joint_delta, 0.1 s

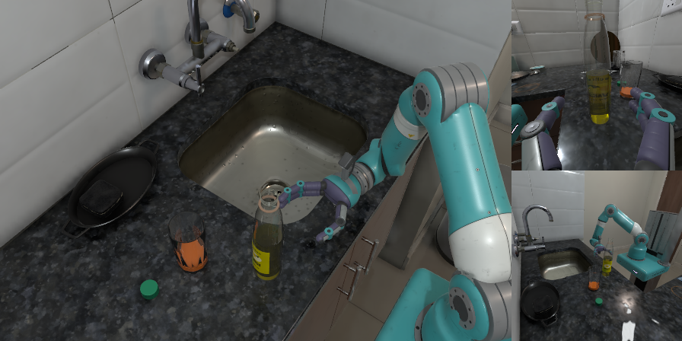R joints 41 49 117 25 119 -117, 378 -6 966, 26 97 0, 97 -26 -1, 87, tips 0 -51 122, 10 50 123, -10 50 123. Torso joints 529. Camera 157 436 1685, 38 -52 -77, -81 -59 -1

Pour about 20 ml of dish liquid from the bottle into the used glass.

R467498519543479499482t500507500i500493500m500493500
